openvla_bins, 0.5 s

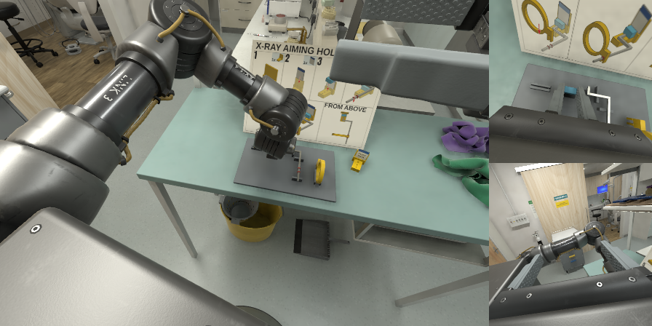R 90 -97 159, -89 -31 35, 46 -68 57, 110. L 99 -57 708, 15 -1 99, 97 18 -15, 23. Camera 550, 0 -64 -77

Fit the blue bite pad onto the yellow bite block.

128 128 128 128 128 128 255 199 123 105 132 154 155 0
